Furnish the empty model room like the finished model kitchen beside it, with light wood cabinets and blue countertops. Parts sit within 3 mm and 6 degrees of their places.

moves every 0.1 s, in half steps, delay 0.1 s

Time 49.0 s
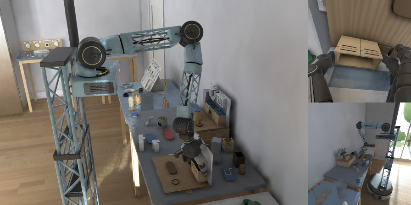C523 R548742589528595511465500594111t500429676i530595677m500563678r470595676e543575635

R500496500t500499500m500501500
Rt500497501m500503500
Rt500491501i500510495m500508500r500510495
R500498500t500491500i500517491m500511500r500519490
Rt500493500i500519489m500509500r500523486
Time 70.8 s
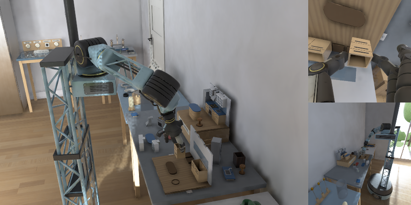C523 R526732626525596511462500593052t500461676i530598675m500536678r470600674e500603522

hold
Rr500498501
R502502500
R516506497
R531512492500502500500
R549520489500504500500
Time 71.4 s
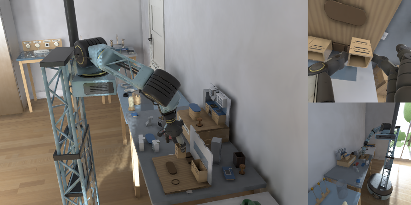C523 R528732626526596510462500593052t500461676i530597676m500536678r470596676e500602522

R557526487500504498500e510508510
R551522489500504498500e505512507
R535516491
R519506494
R508502499
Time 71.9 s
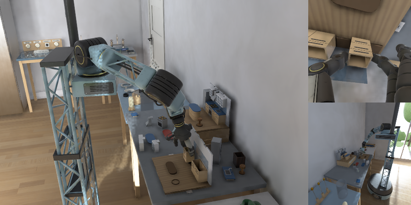C523 R539738623526596509465500594052t500461676i530597676m500536678r470596676e503603524

hold
hold
R507500507502502500500
R512502512
R512506510
R505508505
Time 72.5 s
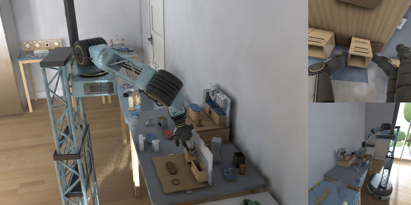C523 R541738624527596510466500594052t500461676i530597676m500536678r470596676e504604525

R500508500
R498508500
R500510500
R500510500
R500510500
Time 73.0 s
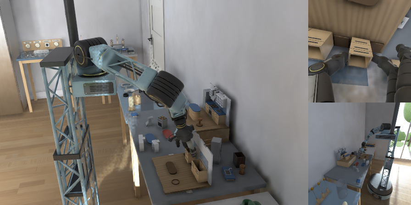C523 R542740625527596510466500594052t500461676i530597676m500536678r470596676e504605526

R500510500
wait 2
Rt500508499m500489498
R498500500t500503499m500496499
Rt500499500m500501500
R500498500
Rt500499500m500501500
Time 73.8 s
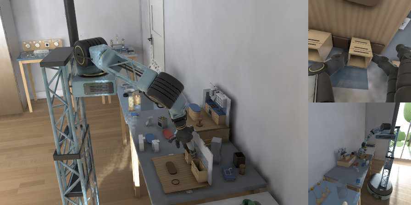C523 R541742625527596510466500594054t500460676i530597676m500537678r470596676e504607526

R500496500t500499500m500501500
Rt500497500m500503500
Rt500493500i500509495m500507500r500509495
R500498500t500491500i500516491m500509500r500517490
Rt500493500i500516490r500517490
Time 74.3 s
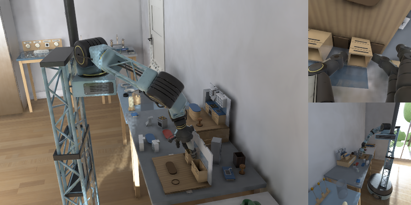C523 R541741625527596510466500594060t500457676i530598675m500541678r470598675e504606526

Ri500514490r500516489
Ri500510492r500513490
R498498500t500501500i500511491m500499500r500510492
R491486498t500501500
R484472499i500505496r500503497e490486488
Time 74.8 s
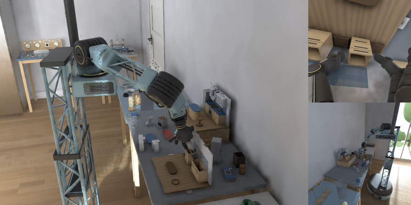C523 R541741625527596510466500594073t500451676i530619661m500547678r470622660e504606526

R469458508
R456454524
R447460553r500504496
R442474580498500502500r500505496e534532539
R441488598499500504500e545554557
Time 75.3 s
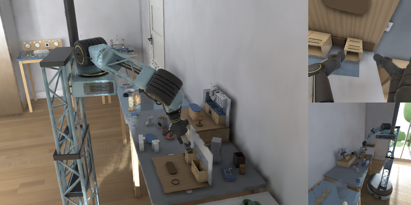C523 R533731629527596510466499594072t500451676i530625657m500546678r470621660e504603525

R442496604499502504500e552562570
R444500604499502504500r500501499e554564584
R444502604e551566590
R446504606498500502500e546572595
R448504603498500502500e543568598
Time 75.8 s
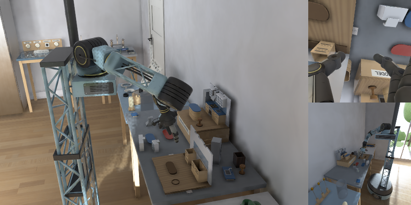C523 R518730655524597509467500594072t500451676i530625657m500546678r470625656e516618543

R454504592499500504500e536556593
R458504581e540528594
R460502579500500502500e548506605
R456502590500500502500
R453504596
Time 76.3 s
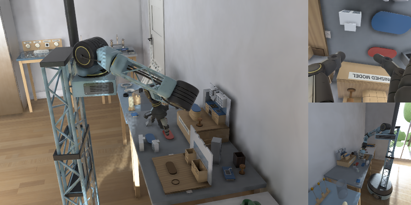C523 R506731678522597507467500594072t500451676i530625657m500546678r470625656e528629569

R454504592499500504500e533506624
R458502581e530496617
R462502580500500502500e515510601
R460504579501500504500e500532587
R460502579e506510599
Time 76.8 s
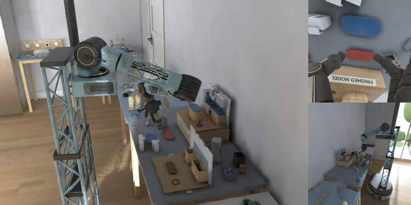C523 R495732701520598506467500594072t500451676i530625657m500546678r470625656e535633598

R458502581500500502500e511488612
R460502581500500502500
R460502581
R456502581501500504500
R457500585501500504500e486504598
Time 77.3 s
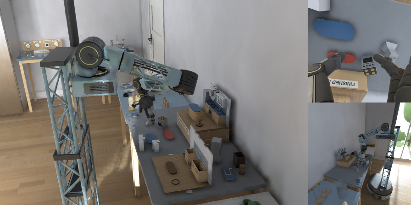C523 R485733722518598505468501595072t500451676i530625657m500546678r470625656e535634625

R455504588e485492605
R455502588500500502500e480490603
R455502588501500504500e473498597
R455502588e471492597
R456502590501500504500e467494594
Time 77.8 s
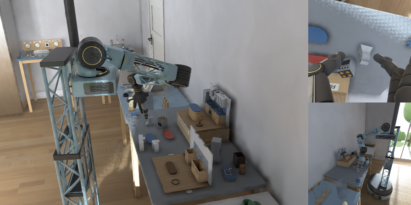C523 R473734744515599504468501595072t500451676i530625657m500546678r470625656e530634652

R454502592e461486599
R450504593501502504500e457482599
R450504595e453464608
R449504599501500504500
R450506601501500504500e441476596
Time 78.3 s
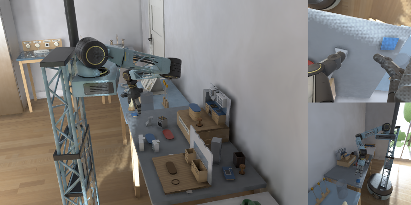C523 R461735768513599503469501595072t500451676i530625657m500546678r470625656e520629679

R449510599501500504500
R457516585500500502500e436480583
R466524567500500502500e442472572
R481528540502500502500e462478546
R492528514e483500515
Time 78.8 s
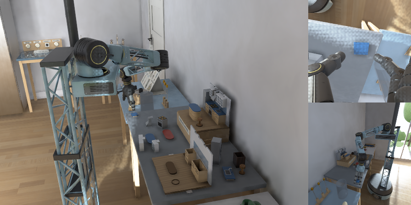C523 R449739791511599502469502595072t500451676i530625657m500546678r470625656e503623702

R502520498
R502508498
hold
hold
R503512493e501488504
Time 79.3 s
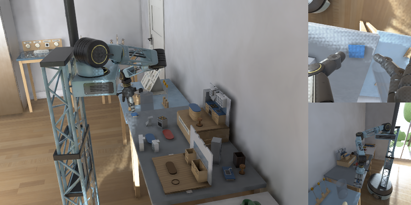C523 R448743793510599503469500595072t500451676i530625657m500546678r470625656e501624705

R504524489e496482511
R506536489500498500500e495494507
R506542489e494510501
R504546491e491508504
R503540495e484494515
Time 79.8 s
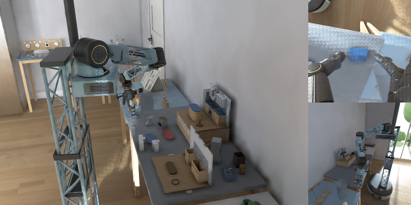C523 R449750791510599503468500595072t500451676i530625657m500546678r470625656e500623706

R500532500e483488517
R500522500e486490515
R502512498e493494507
R502508498
hold
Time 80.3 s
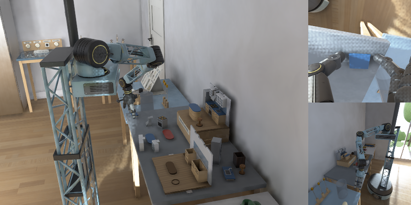C523 R450757791510599503469500595072t500452676i530625657m500547678r470625656e496621710

hold
R502502498
R500500498m500499501
R500498500
hold
hold
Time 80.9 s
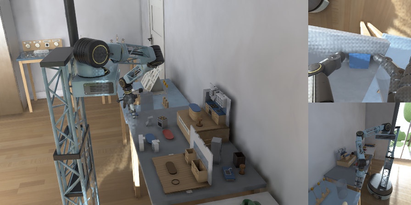C523 R450756791510599503469500595071t500452676i530625657m500546678r470625656e496620710

hold
Rt500503500m500496500
Rt500505500m500495500
Rt500505500m500495500
Rt500505500m500495500
Rt500505500m500494500
Rt500505500
Rt500505500m500494500
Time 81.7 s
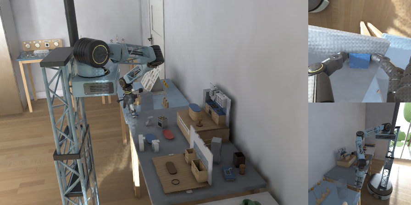C523 R450756791510599503469500595060t500457676i530625657m500540679r470625656e496620710

Rt500505500m500494500
Rt500501500m500499500
Rt500502499m500495498r500498502
Rt500505499i500496503m500490498r500495504
Rt500508499i500493506m500487497r500493506
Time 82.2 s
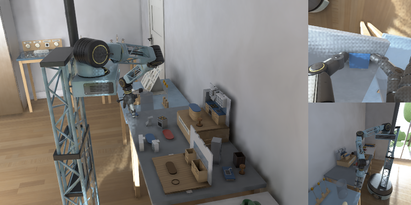C523 R450756791510599503469500595053t500461676i530624657m500536678r470625657e496620710

Rt500508498i500493506r500493506
R500496500t500509498i500492506m500488497r500492506
R500490500i500492506r500492506
R500482498i500492506r500492506
R500474498i500492505r500492505
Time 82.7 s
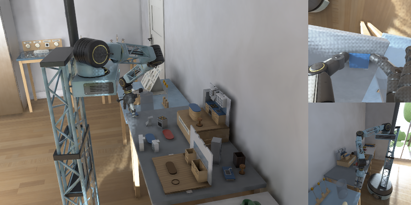C523 R450755791510599503468500595051t500461676i530613666m500535678r470613666e496620710

R502464500i500492505r500492505
R500462500e515478493
R500466500i500493504r500494504
R500480498500500500500
R500490500
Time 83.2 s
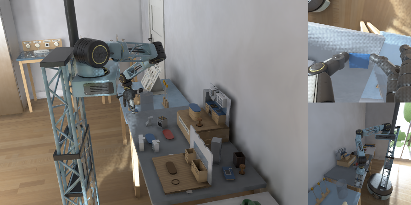C523 R450747791510599503468500595051t500461676i530603673m500535678r470603673e499615709

Ri500497501r500500499
hold
Ri500497501r500501499
R502496491i500496501r500496502
R510492478
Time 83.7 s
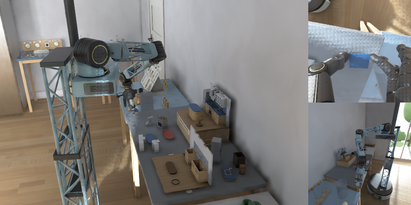C523 R450747790510599503468500595051t500461676i530597675m500535678r470602673e499614709

R521488460
R530484442502500498500e544476465
R539480426501502496500r500498501e554472453
R546474410501502496500e561466444
R551470401499502496500e564458437
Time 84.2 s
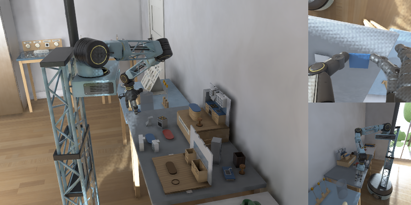C523 R457743777512599505469499595051t500461676i530594676m500535678r470597676e508609702

R552472397499502496500e559460436
R552472399499504494500e555460435
R552472399499504494500e554456431
R552472399499502496500e552456427
R552472399499502496500e547456426
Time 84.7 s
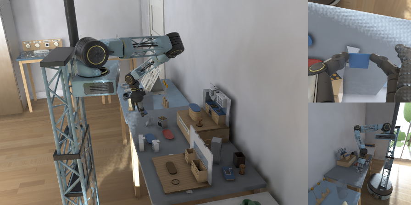C523 R470735751516599506471499596051t500461676i530594676m500535678r470596676e524598684

R552472399499502494500e541458427
R552474399499502494500e541458423
R552478397499502494500e538464418
R552478397499504496500
R552480397499504496500
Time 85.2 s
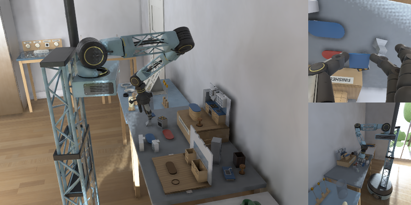C523 R484728725521598506473500596051t500461676i530594676m500535678r470596676e535587664

R554482398499502494500
R554488396499502494500e522472410
R554492396499502494500
R554496394501504494500
R554498394
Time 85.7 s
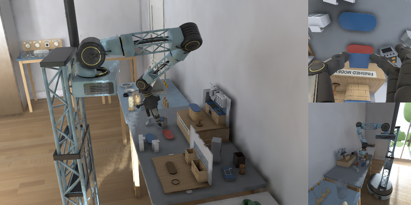C523 R498725698525597506475500597051t500461676i530594676m500535678r470596676e542578640

R554500396499502494500
R554502396499502494500
R552506397499504494500
R554506394499504494500
R554508394501502494500
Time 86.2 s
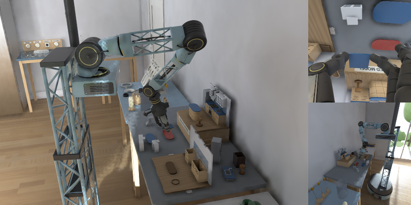C523 R511725671529595506477501597051t500461676i530594676m500535678r470596676e544572614

R554508396501502494500
R554508396
R554508396499504496500
R554510394501504494500
R554510394501502494500
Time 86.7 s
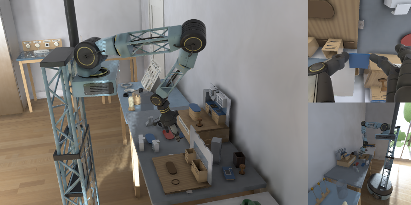C523 R525727645533594506479501598051t500461676i530594676m500535678r470596676e540567588

R549512403501502494500
R540514419e467508410
R528520444499502496500e473522418
R517524468e485528450
R506522489
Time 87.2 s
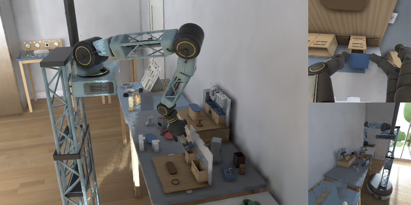C523 R535731624537593506481501598051t500461676i530594676m500535678r470596676e532568565

R502512500
hold
hold
hold
R506504501502500502500e496502491
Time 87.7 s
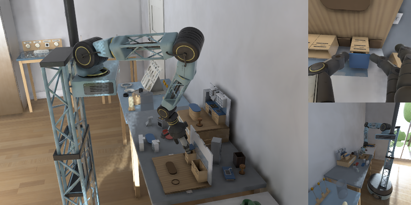C523 R536734623538592506481502598051t500461676i530594676m500535678r470596676e531571562

R513506502e492508479
R512508500e489518472
R504508499e489522474
R498510500
R498510500
